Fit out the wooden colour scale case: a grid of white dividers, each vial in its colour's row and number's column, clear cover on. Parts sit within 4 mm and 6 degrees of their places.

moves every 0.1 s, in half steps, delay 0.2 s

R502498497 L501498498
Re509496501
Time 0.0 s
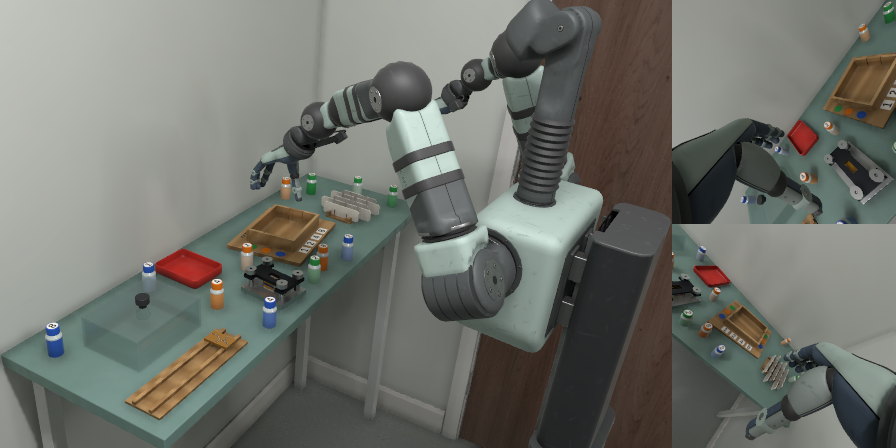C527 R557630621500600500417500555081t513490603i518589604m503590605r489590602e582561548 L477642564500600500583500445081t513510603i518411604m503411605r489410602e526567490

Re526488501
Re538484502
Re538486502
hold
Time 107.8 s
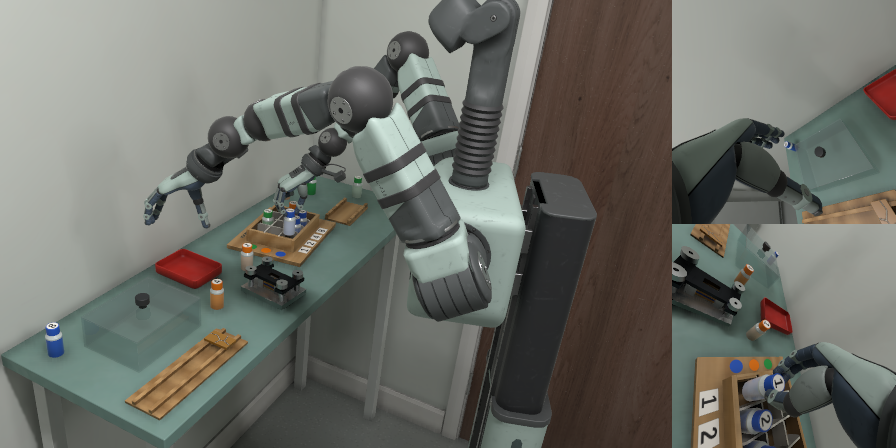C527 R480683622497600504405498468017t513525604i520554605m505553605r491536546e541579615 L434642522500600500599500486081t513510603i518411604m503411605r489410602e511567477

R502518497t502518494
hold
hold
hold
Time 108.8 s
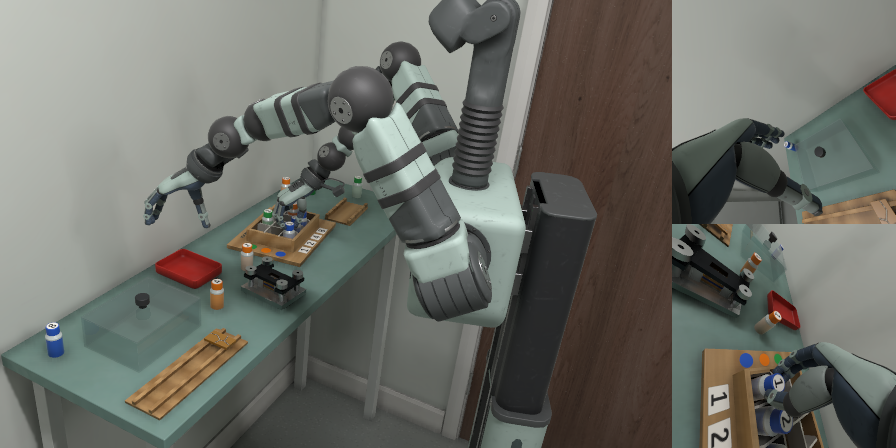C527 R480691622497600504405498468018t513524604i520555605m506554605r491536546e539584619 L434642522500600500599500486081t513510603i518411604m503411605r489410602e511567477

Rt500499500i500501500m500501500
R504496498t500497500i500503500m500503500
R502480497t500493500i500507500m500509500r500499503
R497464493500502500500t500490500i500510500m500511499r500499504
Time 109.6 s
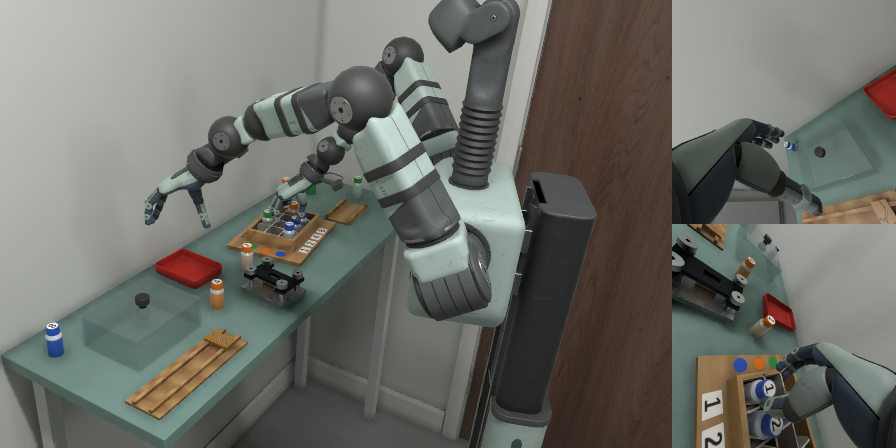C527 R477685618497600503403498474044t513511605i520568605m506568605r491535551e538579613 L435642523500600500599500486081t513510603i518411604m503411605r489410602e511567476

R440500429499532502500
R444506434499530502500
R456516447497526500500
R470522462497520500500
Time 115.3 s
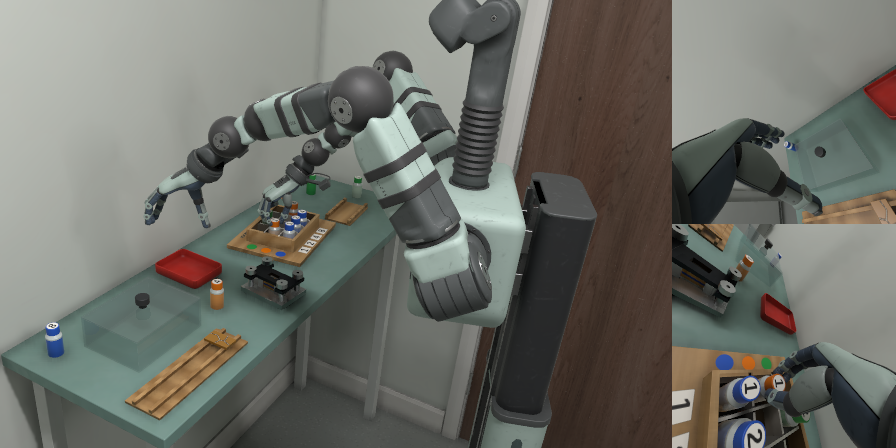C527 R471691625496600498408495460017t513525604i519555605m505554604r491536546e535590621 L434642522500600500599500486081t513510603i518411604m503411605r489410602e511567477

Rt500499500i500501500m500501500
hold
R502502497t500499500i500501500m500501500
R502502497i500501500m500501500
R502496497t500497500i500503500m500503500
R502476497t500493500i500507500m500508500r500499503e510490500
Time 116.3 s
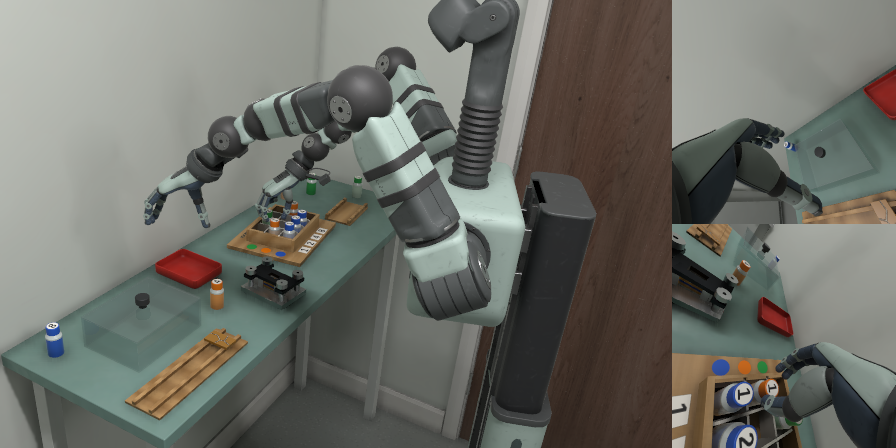C527 R470685622496600498408496460040t513513604i519565605m505566605r491534551e536586619 L435642523500600500599500486081t513510603i518411604m503411605r489410602e511567476

R466494395503492500500i501502500
R467498397503492500500r500500502
R469498395500492500500
R469498395499494502500
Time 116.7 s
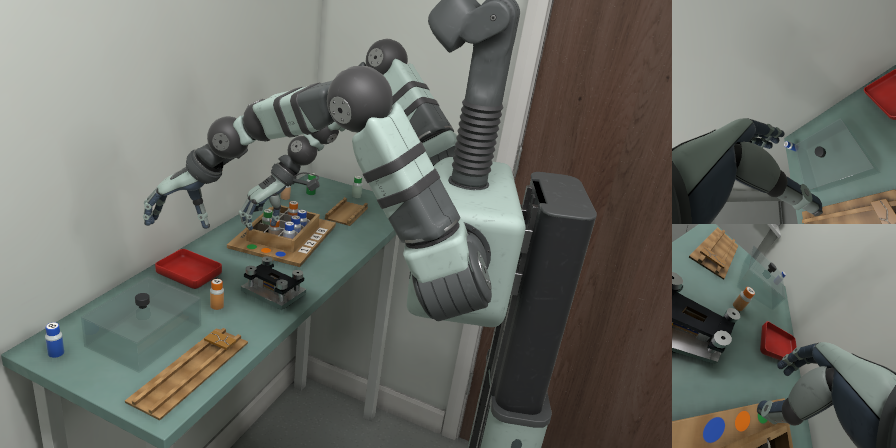C527 R462683600497600499411497455048t513509604i520569605m505570605r491534555e528581610 L434642522500600500599500486081t513510603i518411604m503411605r489410602e511567477

R469498395500494500500
R466496395500492500500
R466496395500492500500
R466500398500494500500
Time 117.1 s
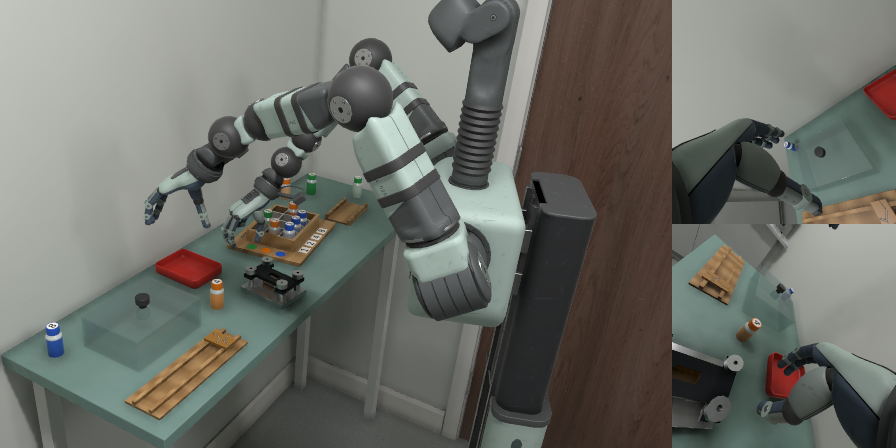C527 R456683580497600498413497451048t513509604i520570605m505570605r492534556e521580602 L434642523500600500599500486081t513510603i518411604m503411605r489410602e511567477

R470504403502494501500
R476514420502494501500
R482522439499494502500
R490524466
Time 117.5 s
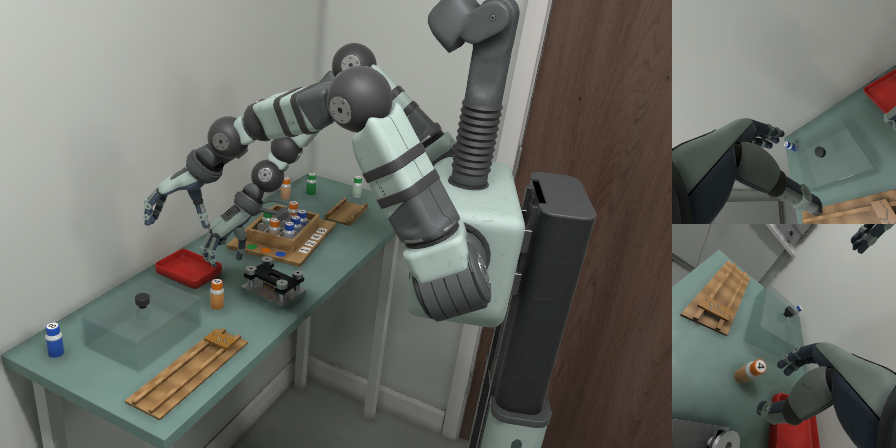C527 R449684559497600499416497446048t513509604i520570605m505570605r492534556e512581589 L434642522500600500599500486081t513510603i518411604m503411605r489410602e511567477

R498520486
R502512497
hold
hold
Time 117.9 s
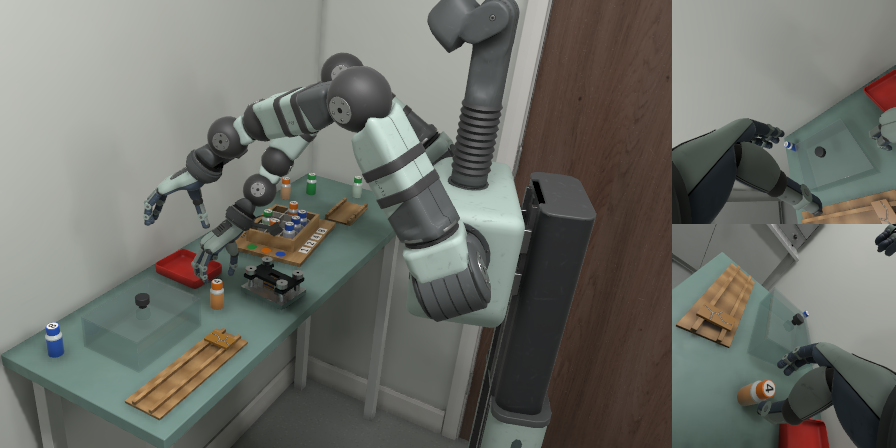C527 R447689553497600498417496445048t513509604i520570605m505570605r492534556e507586584 L434642522500600500599500486081t513510603i518411604m503411605r489410602e511567477

hold
R500510503t500503500i500498500m500499500
R500520507500498500500t500506500i500495500m500495500
R501522506t500509500i500491500m500492500
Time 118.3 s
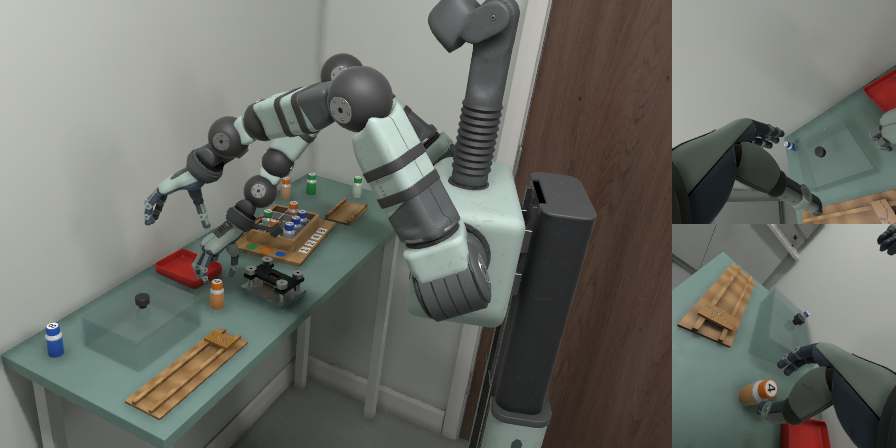C527 R447690553497600498417496445048t513509604i520570605m505570605r492534556e507586584 L434642522500600500599500486081t513510603i518411604m503411605r489410602e511567477

R502516501t500511500i500489500m500490500
R501508498t500511500i500489500m500489500
R501502498502500501500t500509500i500495500m500490500
Rt500502500i500495500m500496500
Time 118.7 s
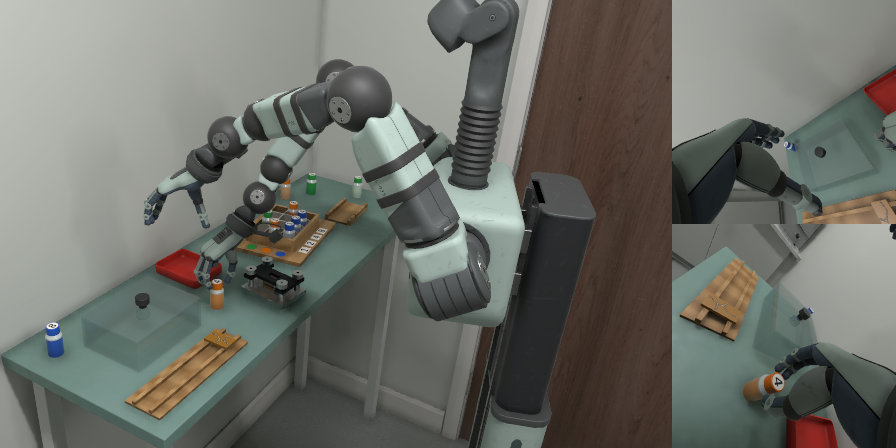C527 R447694554497600498417496444025t513521604i520558605m505559605r492534556e505589585 L434642522500600500599500486081t513510603i518411604m503411605r489410602e511567477

Rt500498500i500499500
Rt500505498i499496499m500499499r500500499
R503494500t501514496i499494498m500495498r500500497
R503476500t501513497i499494498
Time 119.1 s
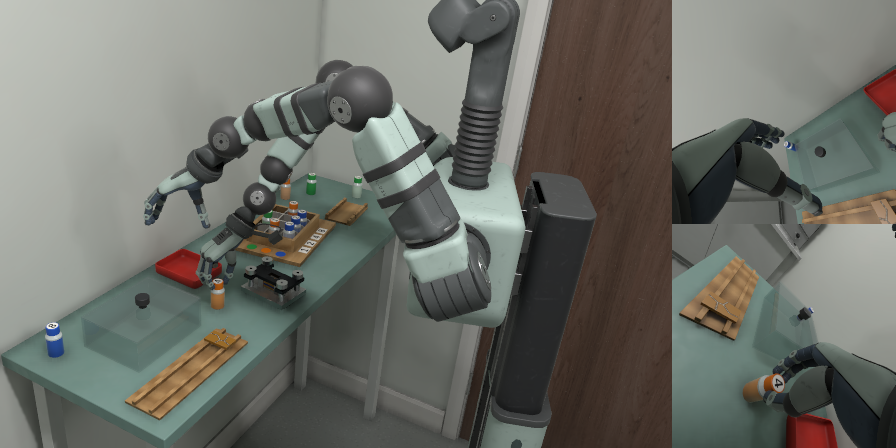C527 R447694554497600498417496444021t513522604i520555605m505555605r492534556e505589584 L434642522500600500599500486081t513510603i518411604m503411605r489410602e511567477

R503454500i499493498m500494498
R505424503500502500500i499492498r500500498
R509404516r500500498
R518414547500504500500r500500498e559452531
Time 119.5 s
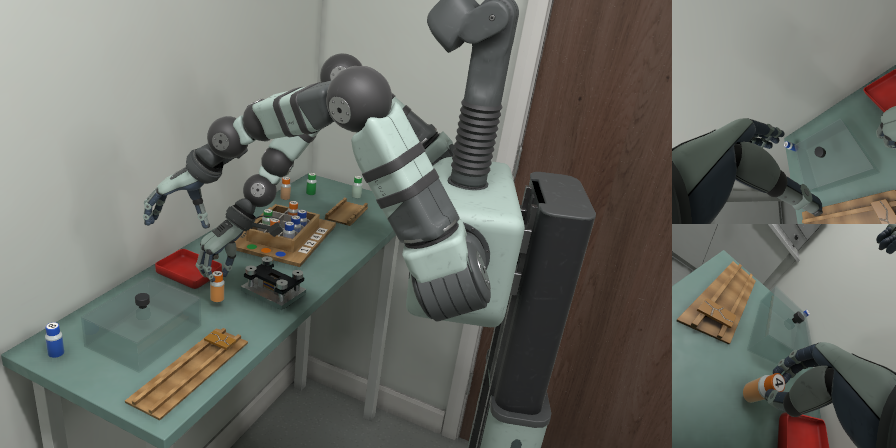C527 R447688554497600498417496444017t512525604i520555605m505554604r492534553e507586584 L434642522500600500599500486081t513510603i518411604m503411605r489410602e511567477

R530440575498506499500e558468550
R536470596498506499500t502514496m500494498r500500498e549486559
R537490604500504500500t502516495i498492498
R539500605500504500500t502517494i498491497m500493497r500500498
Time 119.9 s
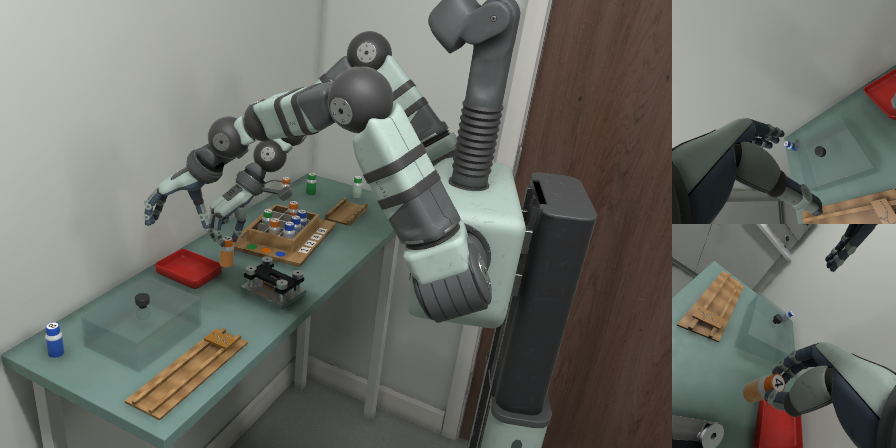C527 R452672569497600498415496447017t512524604i521554605m505554604r492534550e522574593 L435642522500600500599500486081t513510603i518411604m503411605r489410602e511567477

R537498604500506500500t502518494i498490497m500492497r500501498
R540498604500506500500i498489497
R540498604500504500500m500491497
R539498605501504498500
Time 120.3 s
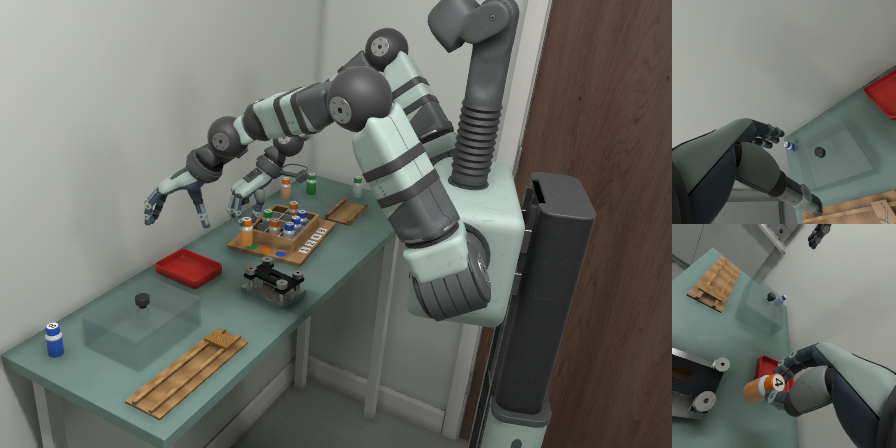C527 R460672592497600498413496451017t512525604i520554605m505554604r492535548e532575605 L434642523500600500599500486081t513510603i518411604m503411605r489410602e511567477

R539498605501506498500r499501499
R537500604500506500500
R538500602500506500500
R538498602
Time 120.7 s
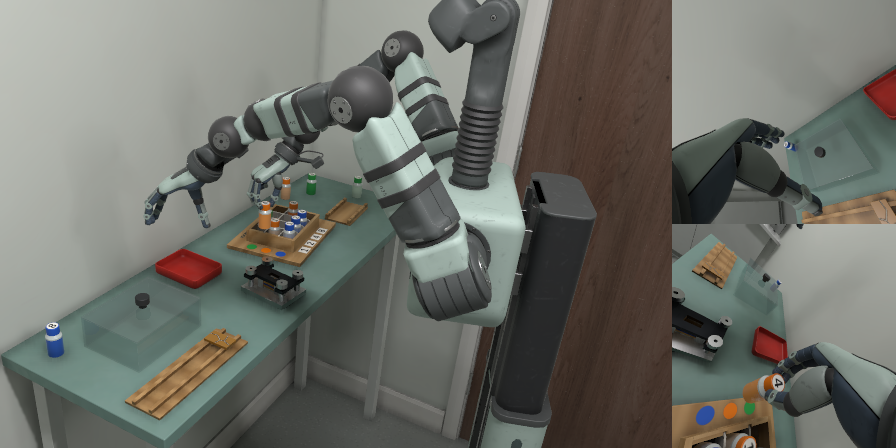C527 R467672612497600498411496454017t512525604i520554606m506553605r491536547e538577612 L434642523500600500599500486081t513510603i518411604m503411605r489410602e511567477

R536498598500504500500
R532500586500504500500
R528504568500504500500t503517495i499490497m499492497
R518506544
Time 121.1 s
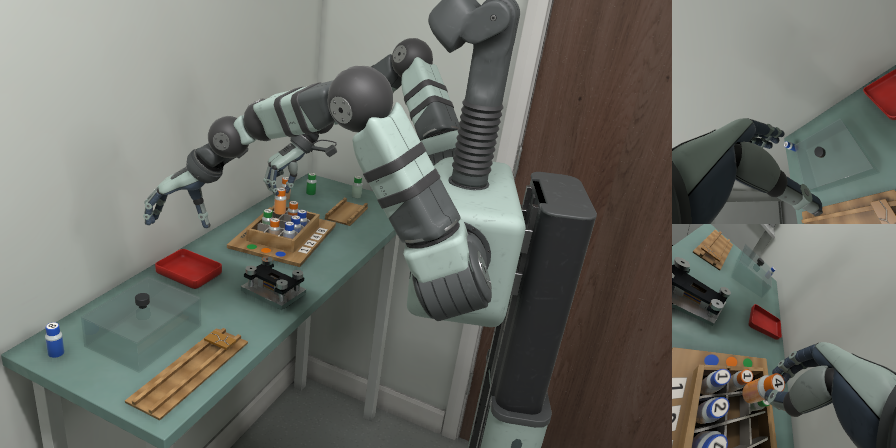C527 R474672635497600497410496457017t512525604i520554606m506553605r491536547e545582620 L434642523500600500599500486081t513510603i518411604m503411605r489410602e511567476

R512506525501502498500
R506502509
R503500500t502515495i498491497m500494497
Ri498492497
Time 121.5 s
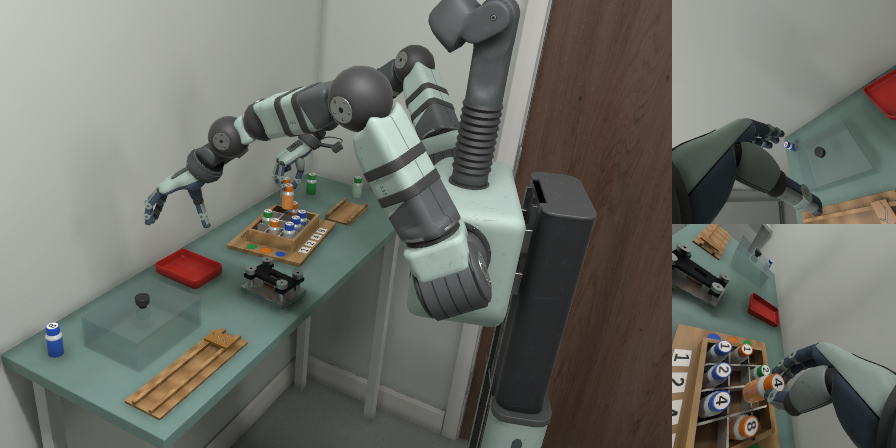C527 R477673644497600498409497458016t513524604i521554606m505553605r491536547e547586624 L434642523500600500599500486081t513510603i518411604m503411605r489410602e511567476

R502498497t502514496m500494498
R502500497t502515495i498491497
R503512500502504501500t502518494i498490497m500493497
R502528501502506501500m500492497
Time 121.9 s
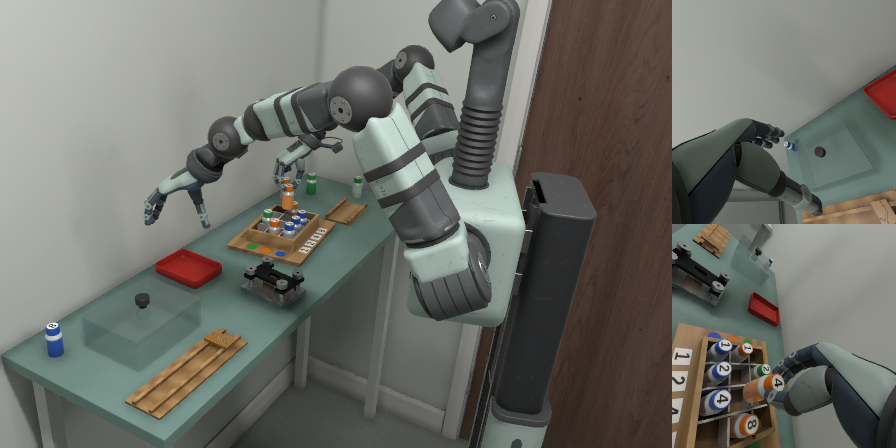C527 R477674644497600498409497458017t513524604i520554605m505553605r491536547e547586624 L434642522500600500599500486081t513510603i518411604m503411605r489410602e511567476

R503544500
R501554498
R501552498
R501544498
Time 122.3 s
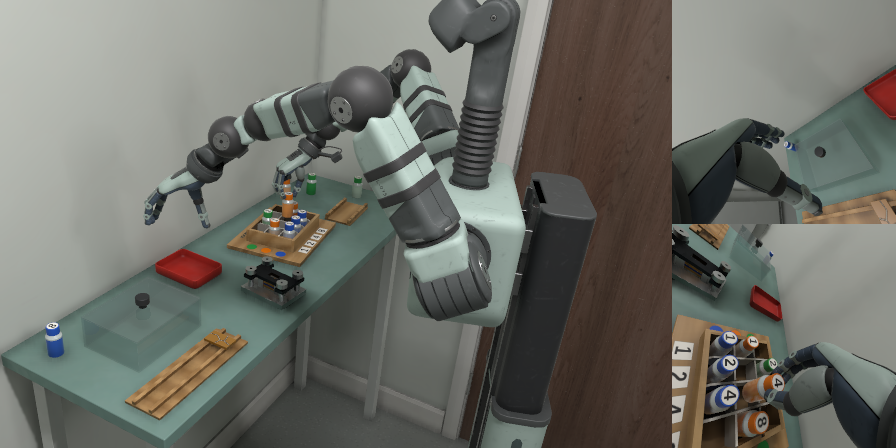C527 R478681644497600498408497460017t513525604i520554605m505553605r491536547e546589625 L434642522500600500599500486081t513510603i518411604m503411605r489410602e511567476

R502530497e496526512
R502516497
R504506498
hold
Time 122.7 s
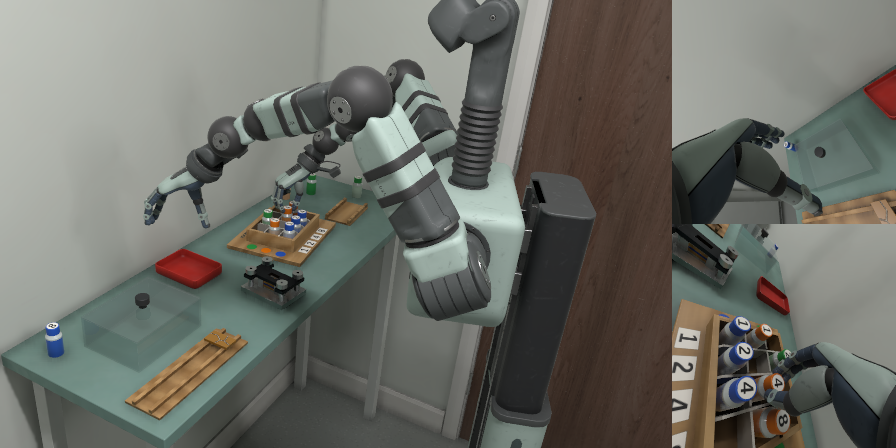C527 R477690644497600498408496461017t513525604i520554605m505553605r491536547e544595628 L434642523500600500599500486081t513510603i518411604m503411605r489410602e511567476

Rt501517495
hold
Rt501513496i499493498m500494498
Rt500504499i500498499m500498499
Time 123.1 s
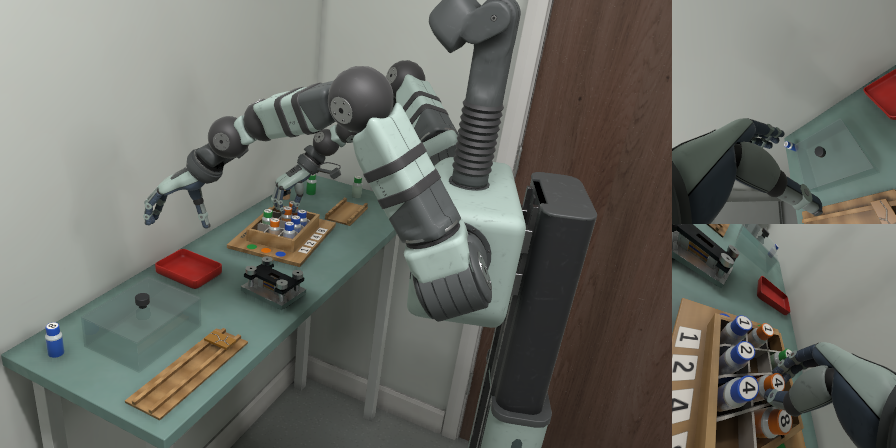C527 R477690644497600498408496460017t513525604i520554605m505553605r491536547e544596629 L434642522500600500599500486081t513510603i518411604m503411605r489410602e511567476

R502502497t500499500i500501500m500501500
hold
Rt500499500i500501500m500501500
Ri500501500m500501500
R504496498t500497500i500503500m500503500
R504482498t500493500i500506500m500508500r500499502
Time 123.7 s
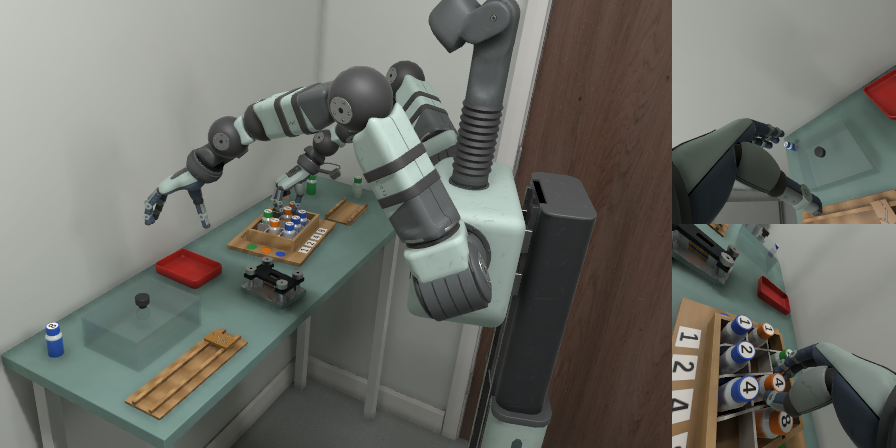C527 R477691644497600498408496460021t513522604i520556605m505555605r491536547e544596629 L434642523500600500599500486081t513510603i518411604m503411605r489410602e511567477

R501462498t500490500i500509500m500511500r501498505
R500440497t500489500i500511500m500511500r501498507
R502426497m500508500
R502430497r500500504
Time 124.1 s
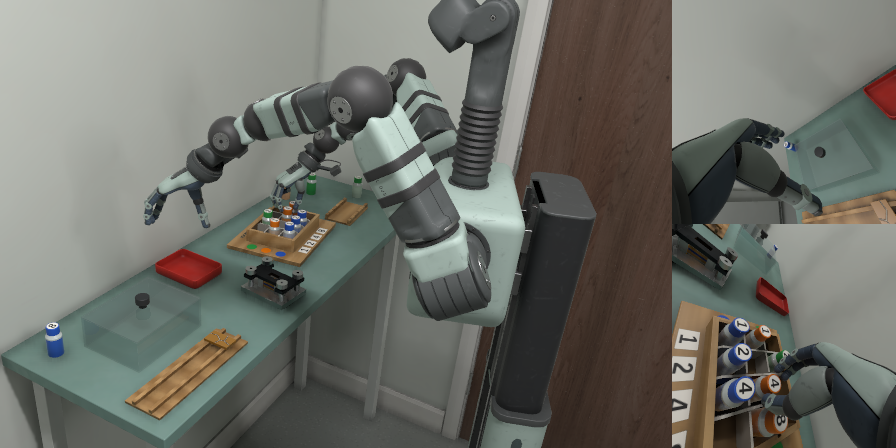C527 R477687645497600498408496461033t513517604i520562605m505562605r491535549e545594628 L434642523500600500599500486081t513510603i518411604m503411605r489410602e511567476

R502442497
R501460498
R501474498
R501488498
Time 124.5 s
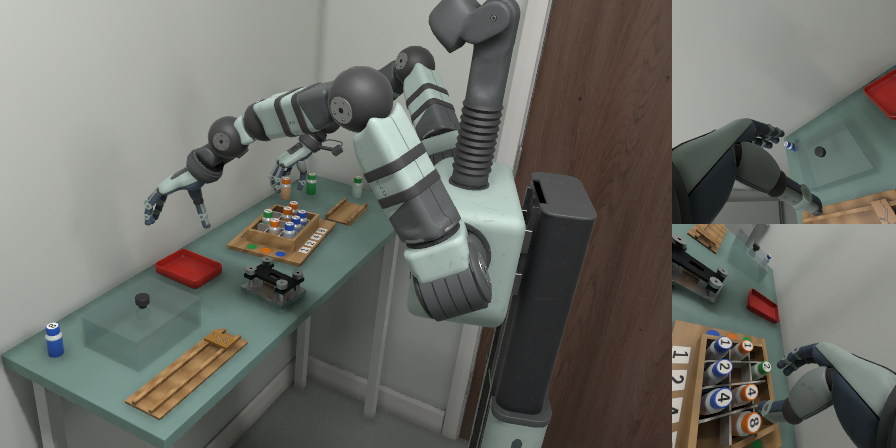C527 R478674644497600498408496461048t513509604i520569605m505570605r492534555e548586624 L434642522500600500599500486081t513510603i518411604m503411605r489410602e511567476

hold
hold
B503503504
B513510517
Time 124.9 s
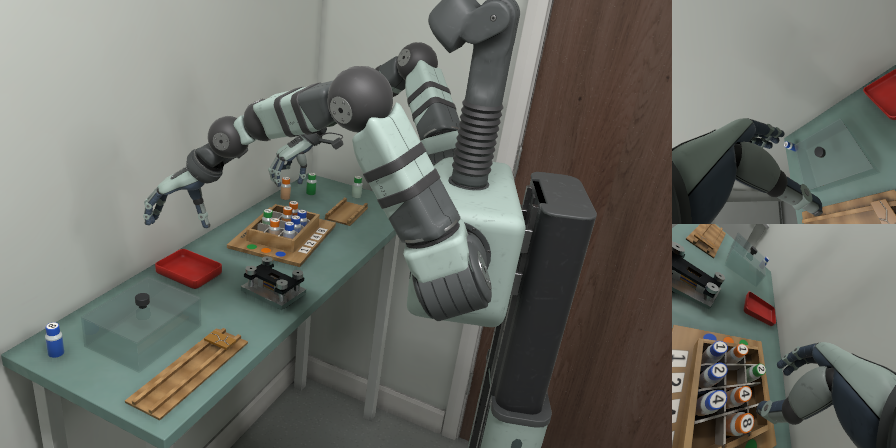C527 R477670644497600498408497461048t513509604i520569605m505570605r492534555e549585623 L434642523500600500599500486081t513510603i518411604m503411605r489410602e511567477

B526519532
B536526544
B538529547
B534526542
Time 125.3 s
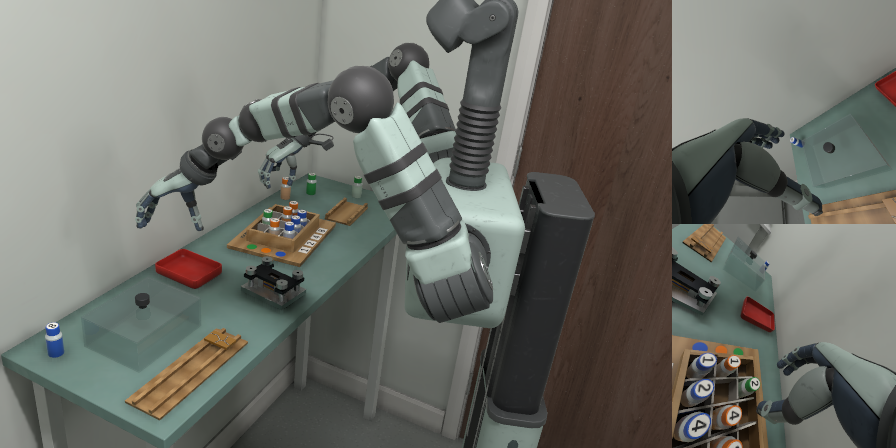C527 R467670638496600498410495456048t513509604i520569605m505570605r492534555e537585618 L430641514499600499600501491081t513510603i518411604m503411605r489410602e506567470

B523518529
hold
hold
hold
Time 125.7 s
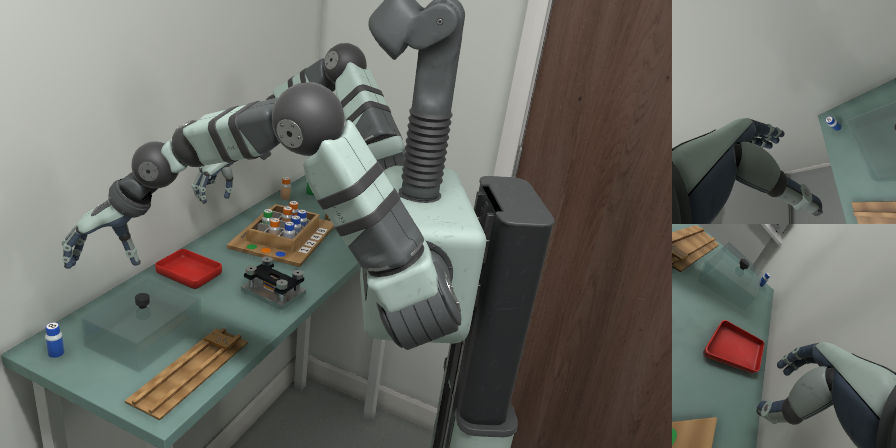C527 R433671612498600499416498446048t513509604i520569605m505570605r492534555e509584604 L411644484501600501600499503081t513510603i518411604m503411605r489410602e497567453

hold
hold
hold
hold
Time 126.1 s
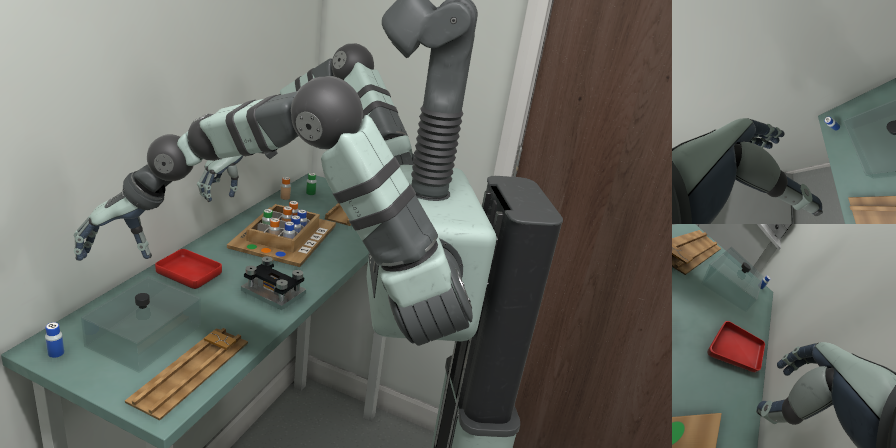C527 R438670615497600497416496446048t513509604i520569605m505570605r492534555e510585605 L416641488499600499600501503081t513510603i518411604m503411605r489410602e497567454

hold
hold
hold
R489502478
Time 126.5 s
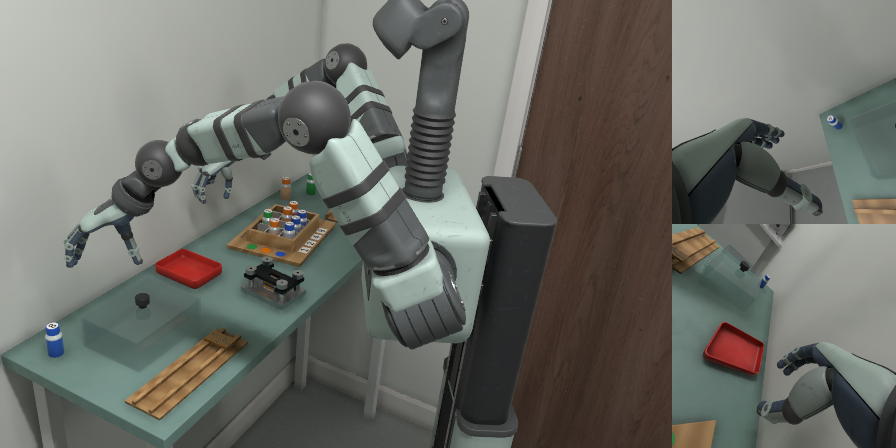C527 R435670613497600498416497446048t513509604i520569605m505570605r492534555e509585604 L413643485500600500600500503081t513510603i518411604m503411605r489410602e497567453

R476504451
R464506426500502500500
R457508411502504501500
R453508403
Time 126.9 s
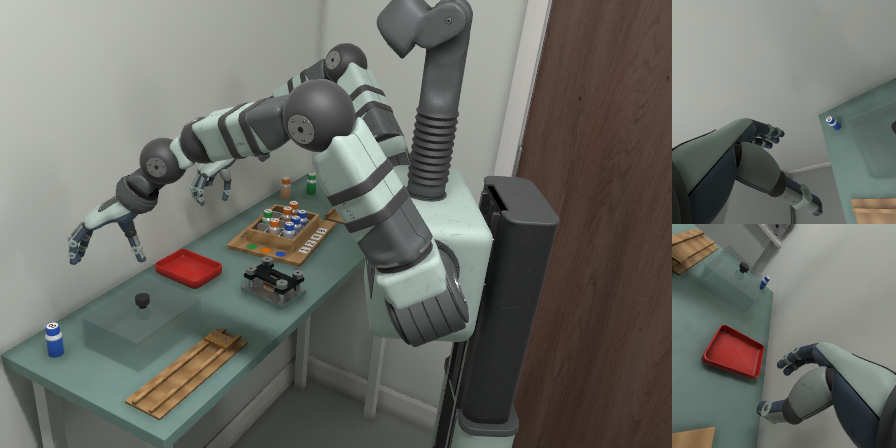C527 R433671609497600498416497446048t513509604i520569605m505570605r492534555e507584603 L414642486500600500600500503081t513510603i518411604m503411605r489410602e497567453

R452510401500502500500
R452510401500504500500
R450510401
R450510401
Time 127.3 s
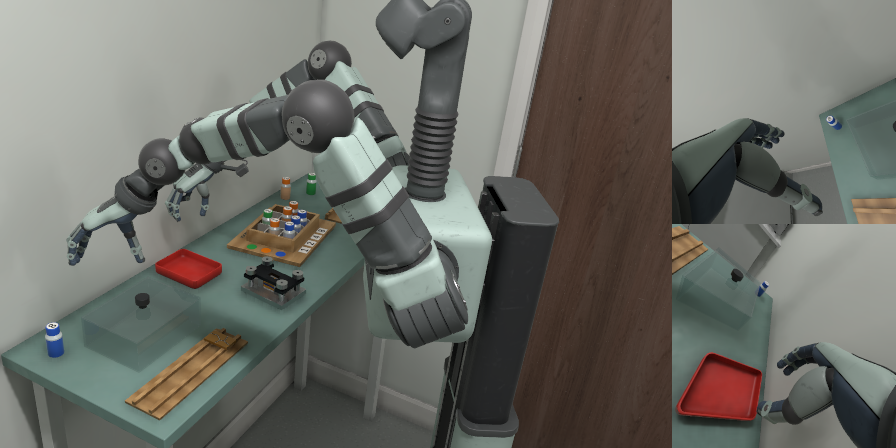C527 R423673589497600498415497447048t513509604i520569605m505570605r492534555e498582595 L414642486500600500600500503081t513510603i518411604m503411605r489410602e497567453

R450510401500504500500
R450510401
R452510401500502503500
R451510402500502503500
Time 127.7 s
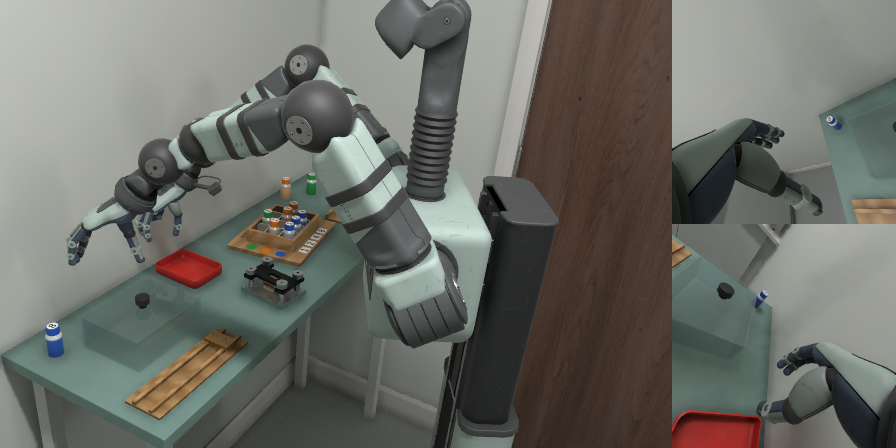C527 R410677565498600498414497450048t513509604i520569605m505570605r492534555e484584581 L414642486500600500600500503081t513510603i518411604m503411605r489410602e497567453

R450508401499504502500
R450510401500504500500
R450510401
R451510400502502501500
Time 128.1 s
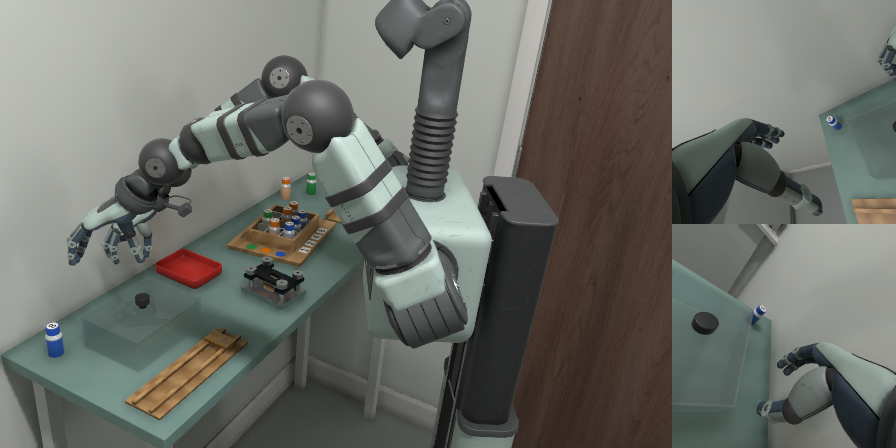C527 R399679544497600498413497452048t513509604i520569605m505570605r492534555e475589567 L414642486500600500600500503081t513510603i518411604m503411605r489410602e497567454

R452510401500504503500
R451510402
R452510408500502500500
R460510421500502500500
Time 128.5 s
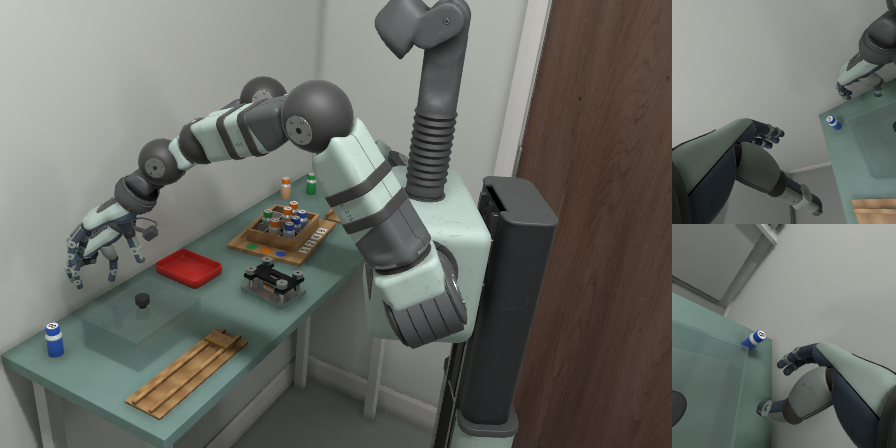C527 R389682525497600499412497453048t513509604i520569605m505570605r492534555e469595556 L414642486500600500600500503081t513510603i518411604m503411605r489410602e497567454

R470510435
R479510456500502503500
R488508475
R497504490
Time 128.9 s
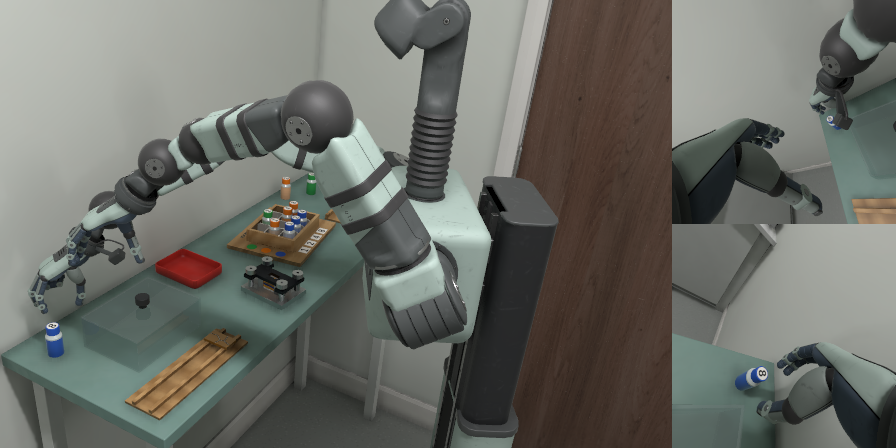C527 R380684508498600498411497454048t513509604i520569605m505570605r492534555e465606543 L414642485500600500600500503081t513510603i518411604m503411605r489410602e497567454

hold
hold
hold
hold
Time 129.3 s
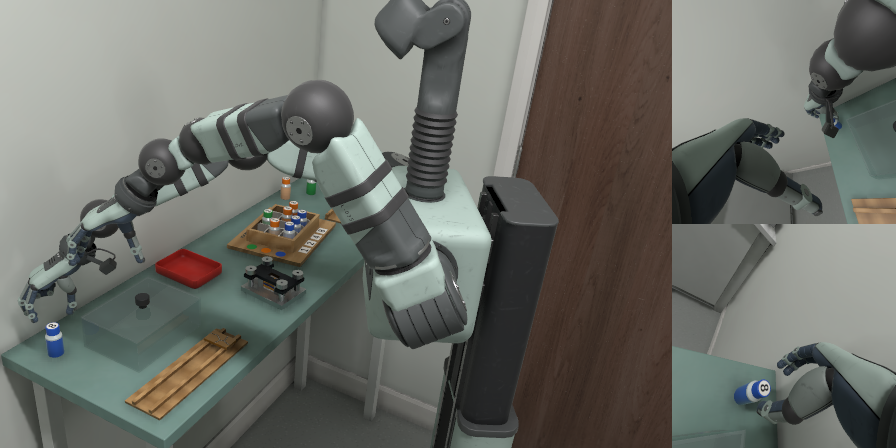C527 R378686504497600499411496455048t513509604i520569605m505570605r492534555e464610540 L414642486500600500600500503081t513510603i518411604m503411605r489410602e497567453

hold
R503498502
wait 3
R503516500t500505500i500496500m500497500
R503534500t500508500i500493500m500493500
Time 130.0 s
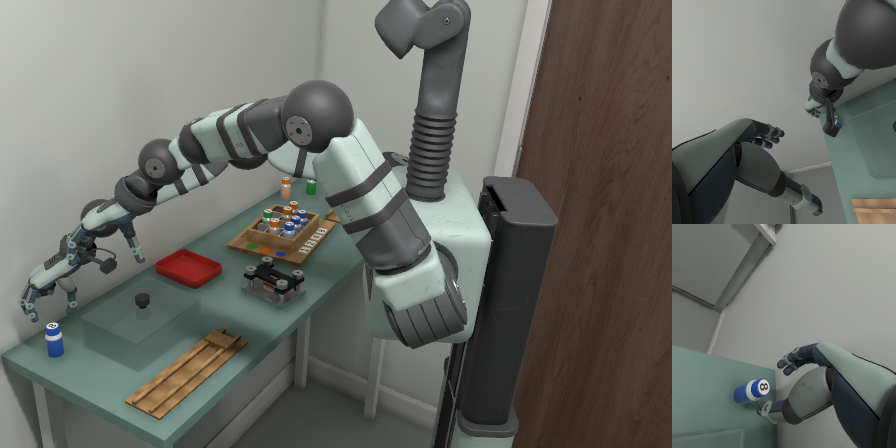C527 R378686505497600499411496455048t513509604i520569605m505570605r492534555e464610540 L414642486500600500600500503081t513510603i518411604m503411605r489410602e497567453

R503540500t500511500i500490500m500490500
R503530500t500511500i500489500m500489500
R504516501t500510500i500489500m500489500
R503504500500500500500t500503499i499497499m500498499
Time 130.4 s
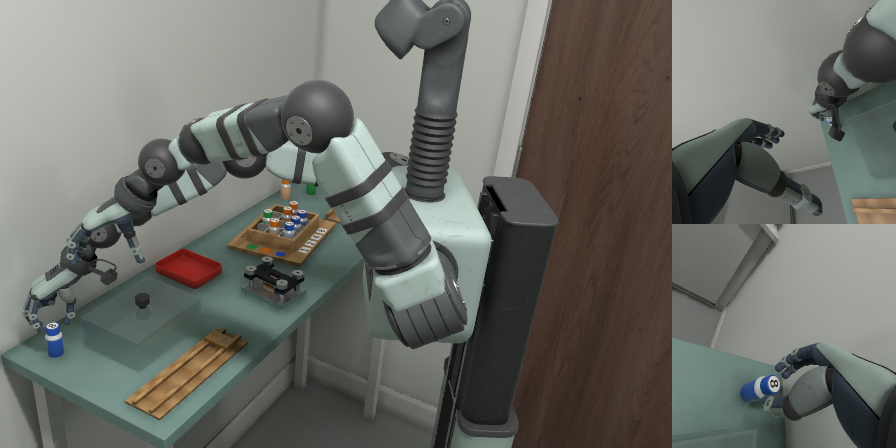C527 R378693505497600499411496455031t513518604i520561605m505562605r492534555e463614540 L414642486500600500600500503081t513510603i518411604m503411605r489410602e497567453

Rt500499500i499499500m500499500
R504498501t500504499i499497499m500498499
Rt501512497i499492498m500493498r500500498
R503494500t502519494i499489497m499491497
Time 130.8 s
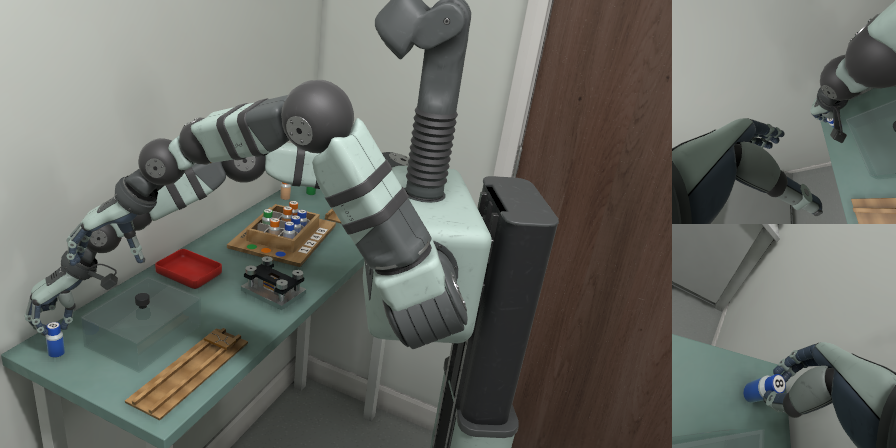C527 R378694505497600498411497455022t513522604i520556605m505556605r492534555e463616540 L414642486500600500600500503081t513510603i518411604m503411605r489410602e497567453

R503476500m499491497r500500497
R503452500t502518494
R504422501r500500498
R506402502r500500498
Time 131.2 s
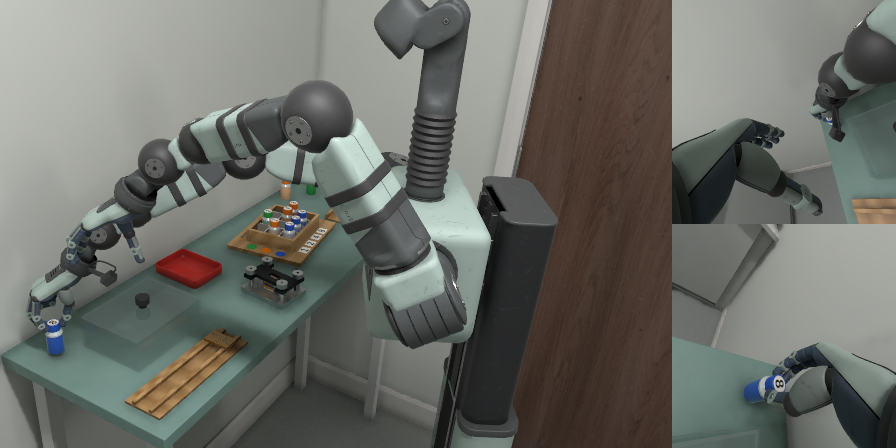C527 R378691505497600499411497455017t513524604i520553605m505554604r492534553e463615540 L413642486500600500600500503081t513510603i518411604m503411605r489410602e497567453

R513392516500498500500i498490497r500500498
R523402533500496500500
R538432561t501517494r500500498
R552464583500498500500
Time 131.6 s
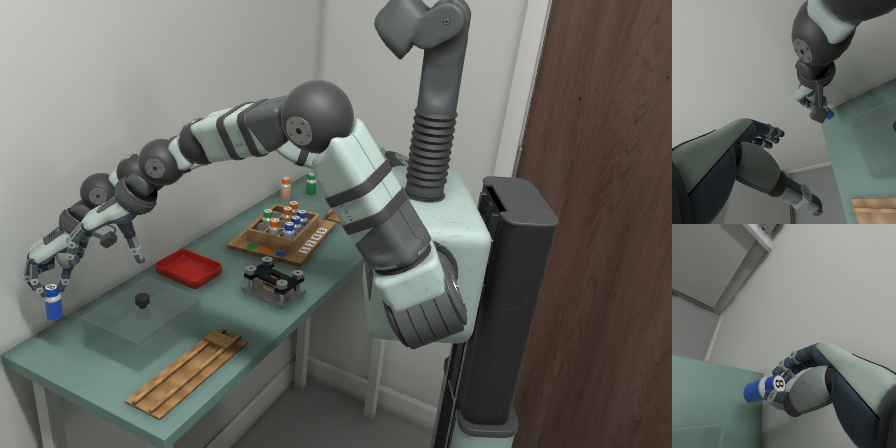C527 R380671507497600499411496454017t513525604i520553605m504554605r492534550e466601542 L414642485500600500600500503081t513510603i518411604m503411605r489410602e497567453

R559484593498496499500e533448579
R562494597i499490497r500501499e533462579
R560498596e534468573
R559500593500498500500
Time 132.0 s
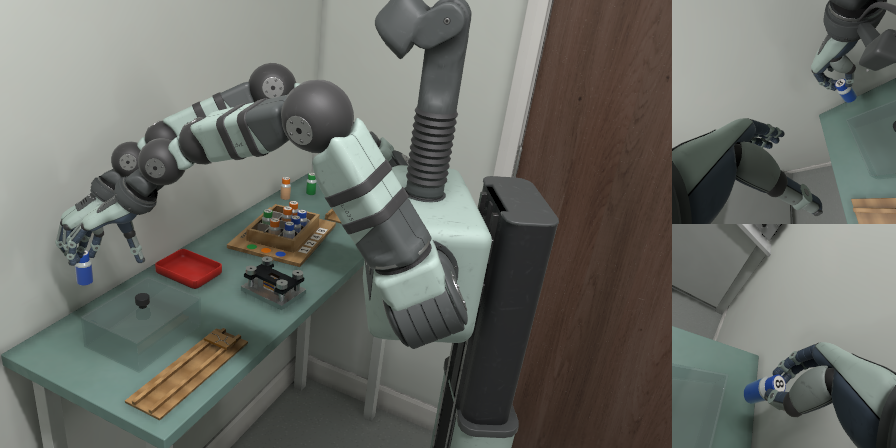C527 R390664525497600498412496452017t513525604i519553605m504554605r492534549e474586555 L414642486500600500600500503081t513510603i518411604m503411605r489410602e497567453

R559498593500496500500
R562500592501496498500r500501499
R559498593
R557498589500498500500
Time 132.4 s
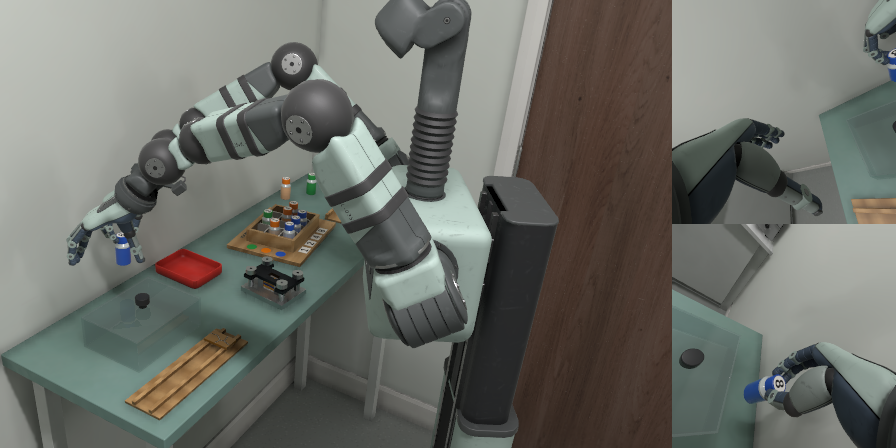C527 R404664548497600498413496450016t513525604i520553605m504554605r492535548e485578574 L414642486500600500600500503081t513510603i518411604m503411605r489410602e497567453

R549500576500496500500
R541502560
R527502538
R517502521
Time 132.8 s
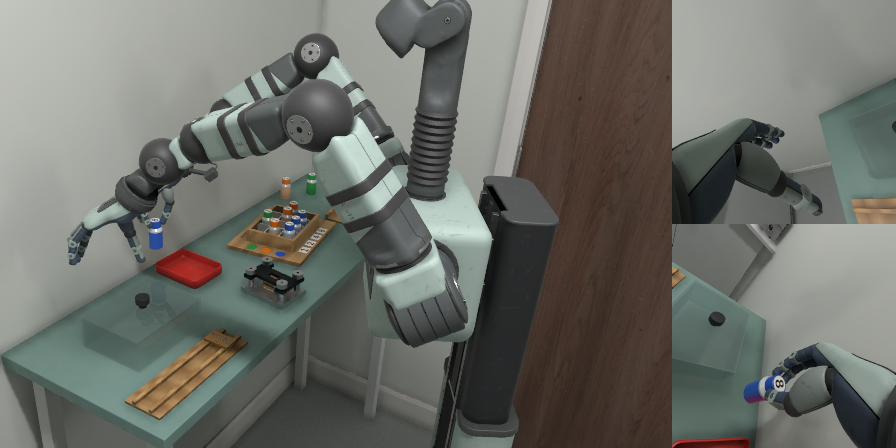C527 R413664564496600498414496449016t513525604i520553605m504554605r492536547e493577583 L414642486500600500600500503081t513510603i518411604m503411605r489410602e497567453

R509500509
hold
R503498500
hold
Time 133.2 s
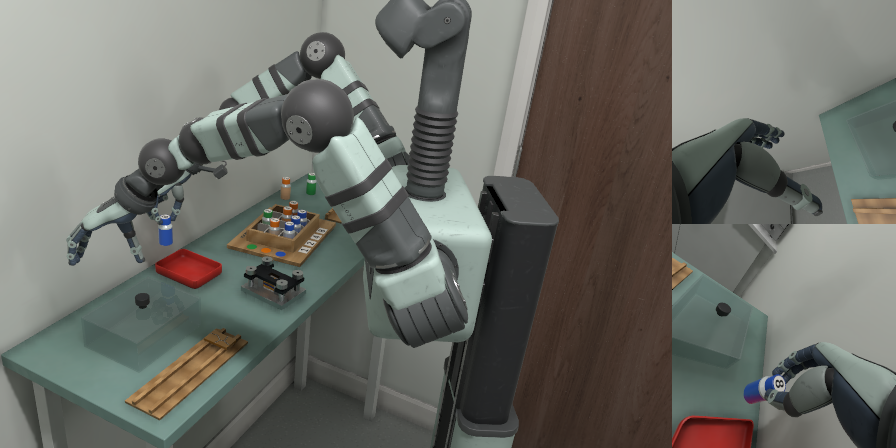C527 R416665568497600498414496449016t513525604i520553605m504554605r492536547e496577586 L414642486500600500600500503081t513510603i518411604m503411605r489410602e497567453

B499499499
B492495491
B480486477
B467478462
B460474454
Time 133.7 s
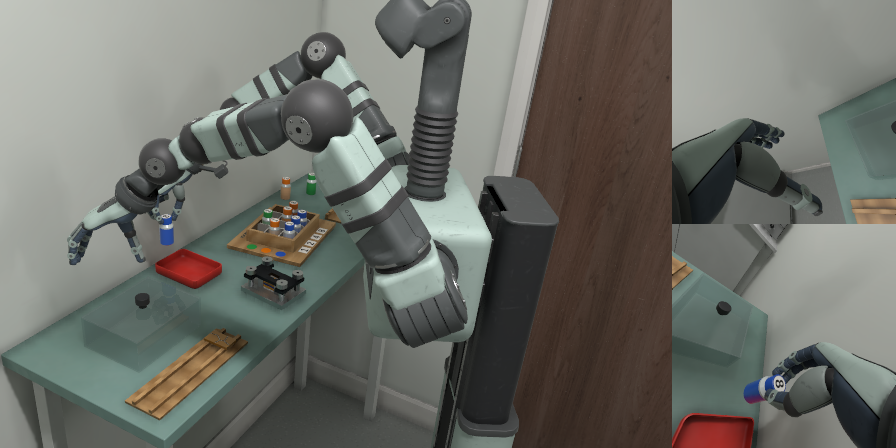C527 R418665572497600499413497450016t513525604i520553605m504554605r492536547e502576591 L414643489500600500600500501081t513510603i518411604m503411605r489410602e499567458

B461474455
B469479464
B482488479
hold
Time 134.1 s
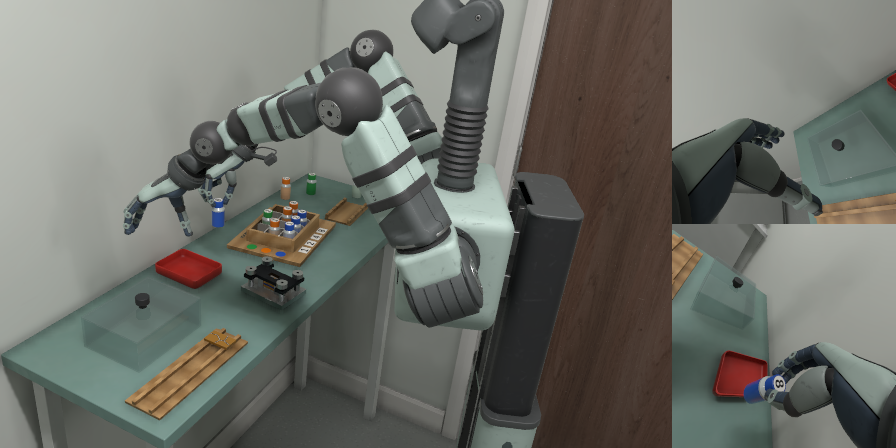C527 R445665598496600498408496461016t513525604i520553605m504554605r492536547e525576604 L431641516499600499599501490081t513510603i518411604m503411605r489410602e509566472

hold
L491504491
hold
Rt500517495m501492497
